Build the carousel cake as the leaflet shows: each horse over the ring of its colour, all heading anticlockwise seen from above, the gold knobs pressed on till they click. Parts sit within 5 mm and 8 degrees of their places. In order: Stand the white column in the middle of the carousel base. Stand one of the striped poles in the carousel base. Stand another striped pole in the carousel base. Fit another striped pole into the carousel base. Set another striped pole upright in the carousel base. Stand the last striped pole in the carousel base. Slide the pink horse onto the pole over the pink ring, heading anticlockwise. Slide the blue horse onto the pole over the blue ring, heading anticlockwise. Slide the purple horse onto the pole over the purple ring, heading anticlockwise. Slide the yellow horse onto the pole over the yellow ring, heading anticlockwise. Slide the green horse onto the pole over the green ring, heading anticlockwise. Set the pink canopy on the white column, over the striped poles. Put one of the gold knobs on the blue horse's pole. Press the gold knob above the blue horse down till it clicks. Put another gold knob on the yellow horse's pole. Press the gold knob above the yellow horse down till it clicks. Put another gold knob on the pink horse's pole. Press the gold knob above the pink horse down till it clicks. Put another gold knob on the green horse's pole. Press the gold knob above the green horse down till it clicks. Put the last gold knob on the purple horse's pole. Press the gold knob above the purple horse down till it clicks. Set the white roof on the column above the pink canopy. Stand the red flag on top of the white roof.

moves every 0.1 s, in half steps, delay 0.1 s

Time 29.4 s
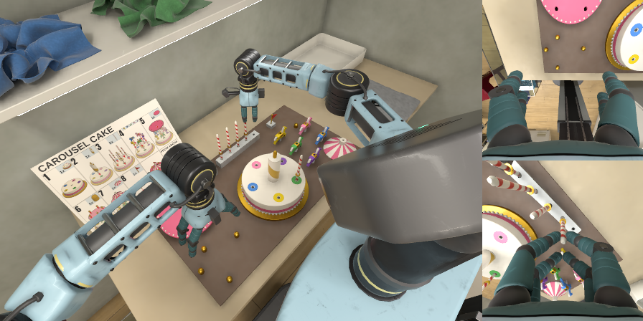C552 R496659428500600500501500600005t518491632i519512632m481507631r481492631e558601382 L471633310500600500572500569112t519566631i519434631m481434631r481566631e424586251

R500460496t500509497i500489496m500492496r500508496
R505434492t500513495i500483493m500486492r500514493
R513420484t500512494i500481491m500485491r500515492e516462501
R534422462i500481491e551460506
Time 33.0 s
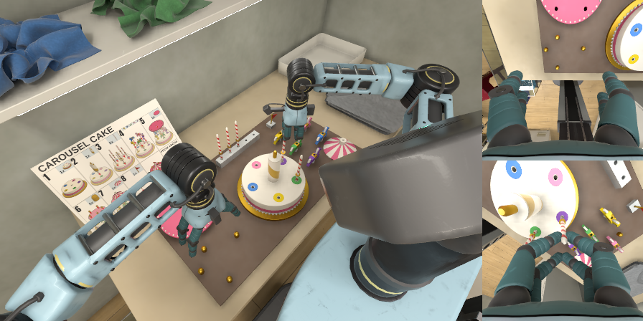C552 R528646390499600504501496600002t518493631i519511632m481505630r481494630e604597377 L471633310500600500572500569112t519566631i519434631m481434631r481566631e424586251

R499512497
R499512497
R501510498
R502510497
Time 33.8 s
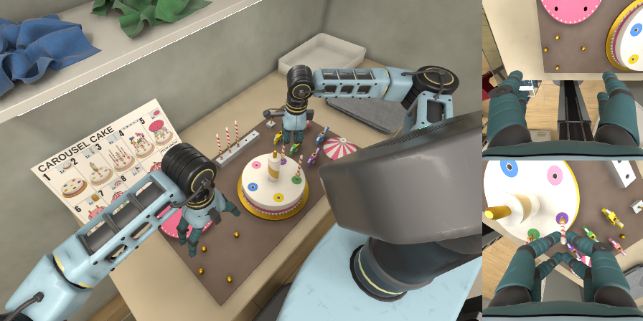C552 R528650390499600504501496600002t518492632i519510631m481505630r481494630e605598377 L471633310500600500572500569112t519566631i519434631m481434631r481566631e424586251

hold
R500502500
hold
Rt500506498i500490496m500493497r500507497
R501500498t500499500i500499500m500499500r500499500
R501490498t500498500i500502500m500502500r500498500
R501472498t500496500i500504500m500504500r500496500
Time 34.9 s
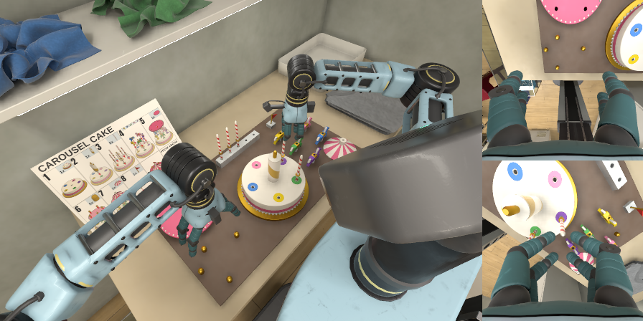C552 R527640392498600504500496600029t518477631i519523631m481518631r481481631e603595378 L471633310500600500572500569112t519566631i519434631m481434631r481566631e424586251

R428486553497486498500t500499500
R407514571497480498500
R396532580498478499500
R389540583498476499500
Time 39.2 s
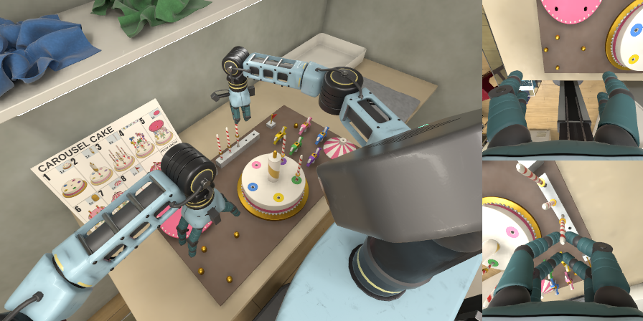C552 R488652421500600500476500597003t518491631i519510631m481505630r481494630e554598381 L471633310500600500572500569112t519566631i519434631m481434631r481566631e424586251

R539428428
R552444401
R561458387
R560470384
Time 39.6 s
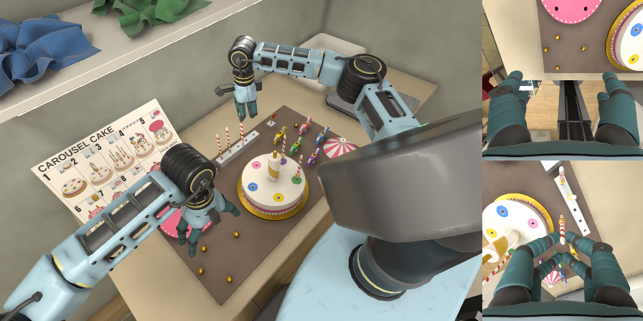C552 R494640409500600501475499597002t518491631i519510631m481505630r481494630e565592383 L471633310500600500572500569112t519566631i519434631m481434631r481566631e424586251

R558480392498500499500
R544494417
R530510443
R516516468
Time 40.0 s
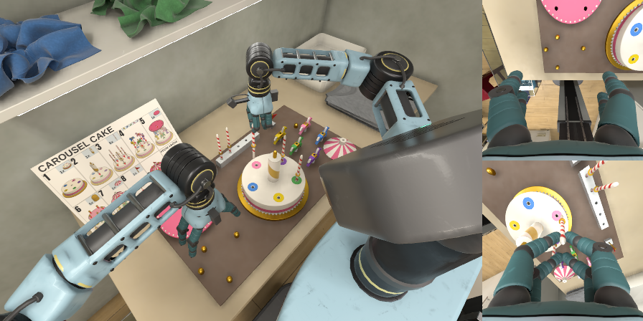C552 R504637392499600501475499597002t518491631i519510631m481505630r481494630e579591384 L471633310500600500572500569112t519566631i519434631m481434631r481566631e424586251

R506516483
R503510492
hold
hold
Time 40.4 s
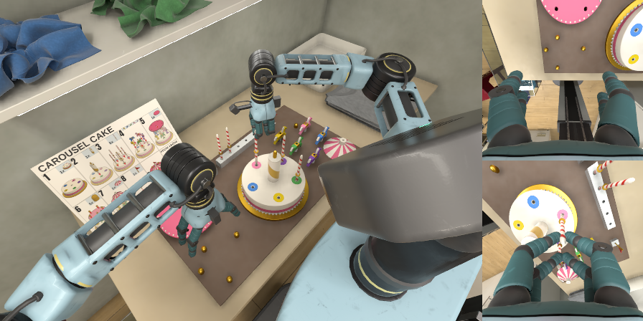C552 R505639389500600500475500597002t518491631i519510631m481505630r481494630e581592384 L471633310500600500572500569112t519566631i519434631m481434631r481566631e424586251

hold
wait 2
R499502497
R499506497503500499500
R501510498
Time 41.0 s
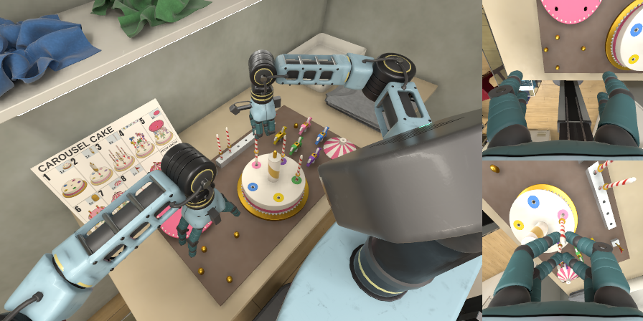C552 R505640389500600500475500597002t518491631i519510631m481505630r481494630e581593384 L471633310500600500572500569112t519566631i519434631m481434631r481566631e424586251

R502512497
R502512497502500501500
R502512497
R501512498
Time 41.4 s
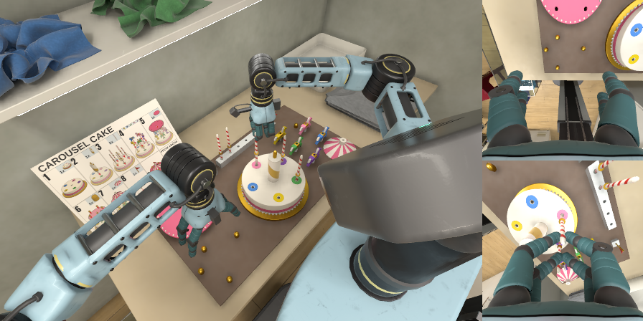C552 R505642389500600501475499597002t518491631i519510631m481505630r481494630e581593384 L471633310500600500572500569112t519566631i519434631m481434631r481566631e424586251

R501512498
R499512497
R499512497
R499510497
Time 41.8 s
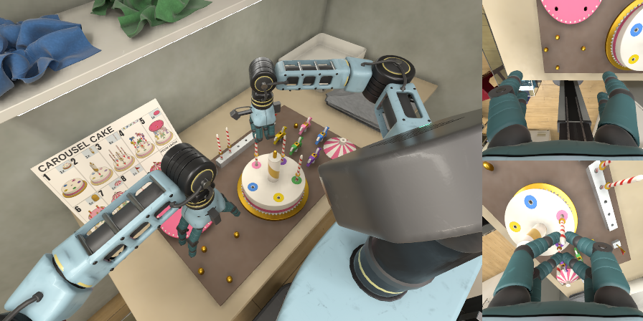C552 R505644389500600501475499597002t518491631i519510631m481505630r481494630e581594384 L471633310500600500572500569112t519566631i519434631m481434631r481566631e424586251

R501510498
R502512497
R502512497
R502512497
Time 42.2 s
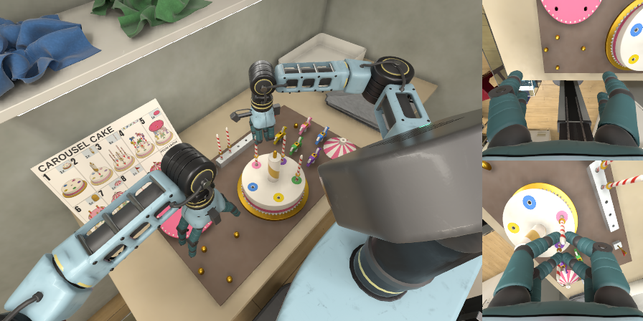C552 R505647389500600502475498597002t518491631i519510631m481505630r481494630e582595384 L471633310500600500572500569112t519566631i519434631m481434631r481566631e424586251

R501510498
R499512497
R499512497
R499512497
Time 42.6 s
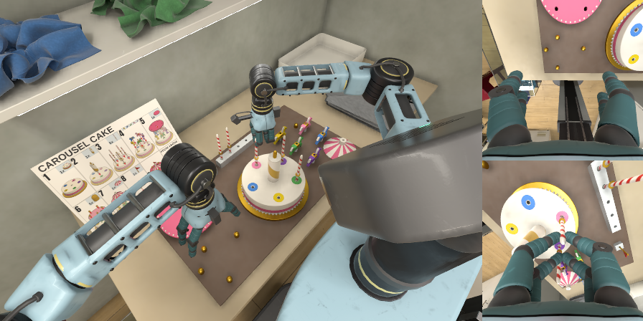C552 R505649389500600501475499597002t518491631i519510631m481505630r481494630e581596384 L471633310500600500572500569112t519566631i519434631m481434631r481566631e424586251

R501510498
hold
hold
hold
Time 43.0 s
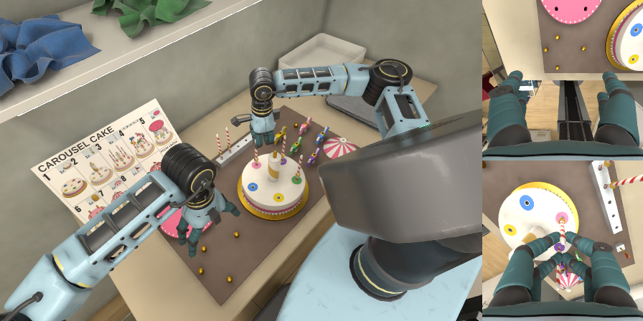C552 R505651389500600502475498597002t518491630i519510631m481505630r481494630e582596384 L471633310500600500572500569112t519566631i519434631m481434631r481566631e424586251

hold
Rt500505498i500491496m500493497r500507497
R501496498t500499500i500501500m500501500r500501500
R501482498t500498500i500502500m500502500r500498500
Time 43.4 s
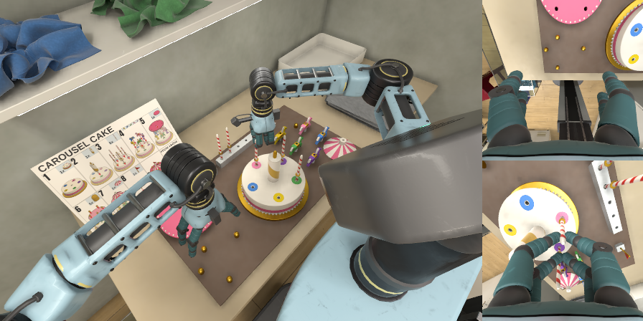C552 R505651389500600502475498597003t518491631i519510631m481505630r481494630e582596384 L471633310500600500572500569112t519566631i519434631m481434631r481566631e424586251

R499462497t500496500i500504500m500504500r500496500e498482499
R497440501t500490500i500510500m500511500r500488500
R491428506t500487500i500512499m500514500r500486500
R473444523t500491500i500509499m500513500r500488500
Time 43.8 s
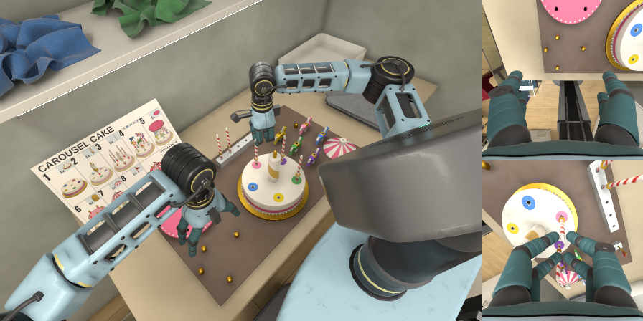C552 R505645389500600502475498597012t518486631i519514631m481510630r481490630e581594384 L471633310500600500572500569112t519566631i519434631m481434631r481566631e424586251

R454474542i500505499m500508500r500492500
R433510564498500499500i500502500
R418536578
R415548581
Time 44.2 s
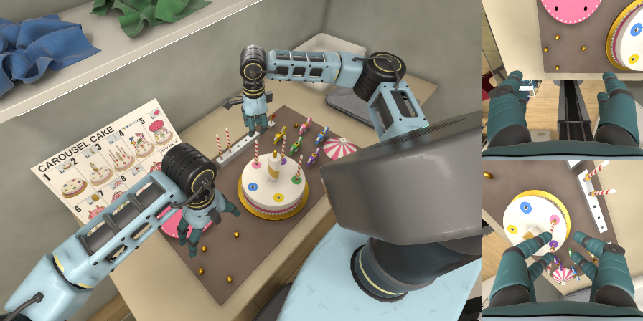C552 R498639396500600501475499597030t518477631i519523630m481522631r481478631e573592384 L471633310500600500572500569112t519566631i519434631m481434631r481566631e424586251

R422548573
R440538556502500501500
R460526541
R475516524
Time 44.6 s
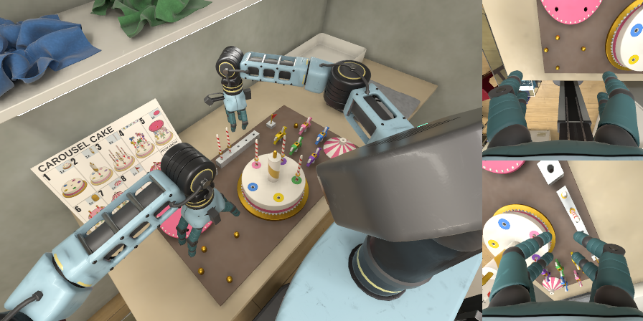C552 R483648410501600499475501597030t518477631i519524631m481523631r481477631e552595380 L471633310500600500572500569112t519566631i519434631m481434631r481566631e424586251

R486508515
R494504506
hold
hold
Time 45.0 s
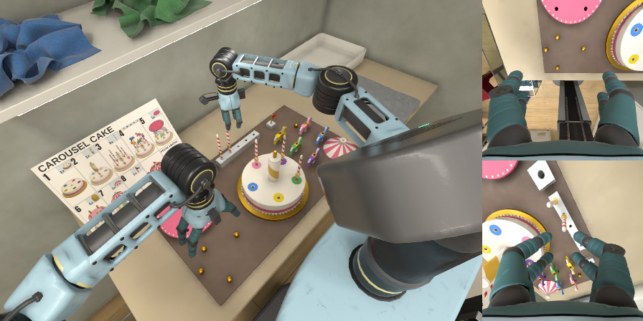C552 R480649413501600500475501597030t518477631i519524631m481523631r481477631e549596379 L471633310500600500572500569112t519566631i519434631m481434631r481566631e424586251

hold
hold
hold
R501512498t500504500i500496500m500496500r500504500
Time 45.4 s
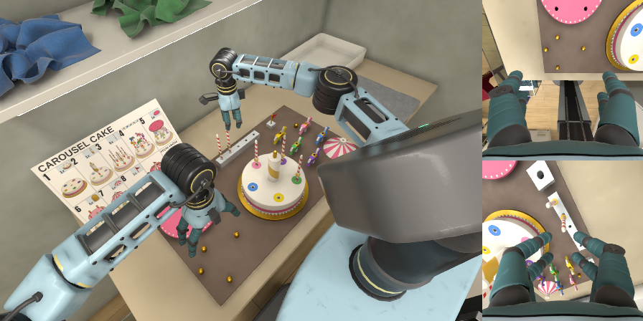C552 R480649413500600500475500597030t518477631i519524631m481523631r481477631e549596379 L471633310500600500572500569112t519566631i519434631m481434631r481566631e424586251

R500524500
R502538501i500496500
R502542501501500503500i500497499m500497499r500503499
R502536501t500505499i500491498m500491498r500508498
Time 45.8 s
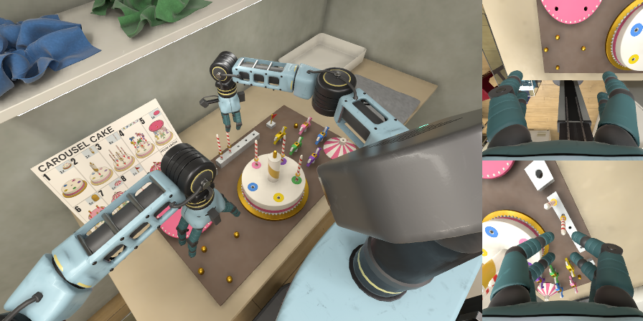C552 R480653413501600500475500597023t518481631i519520631m481519631r481480631e549598379 L471633310500600500572500569112t519566631i519434631m481434631r481566631e424586251

R500526500t500502500i500497500m500497500r500502500
R501512498t500505498i500492498m500493498r500507498
R502504497500500500500t500498501i500503502m500504502r500497502
R502500497i500504501m500504501
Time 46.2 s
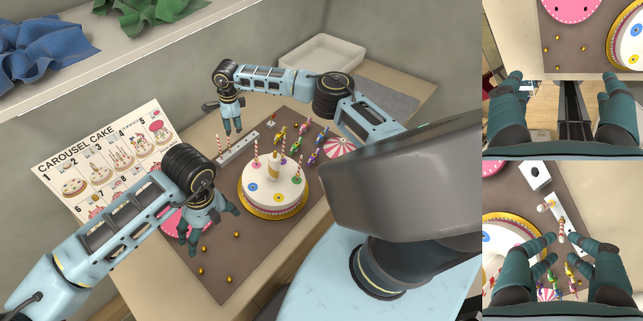C552 R480658414499600500475500597015t518484630i519515630m481514630r481485630e549600379 L471633310500600500572500569112t519566631i519434631m481434631r481566631e424586251

hold
hold
R502500497t500505500i500496500m500496500r500505500
R500500496
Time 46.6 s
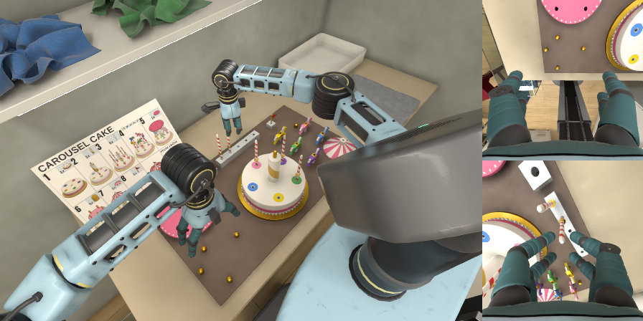C552 R480659414500600500475500597019t518483631i519518631m481517631r481483631e549600379 L471633310500600500572500569112t519566631i519434631m481434631r481566631e424586251

Rt500505500r500506500
Rt500505500i500496500m500496500r500506500
Rt500505500i500496500m500496500r500505500
Rt500505500i500496501m500496501r500506500
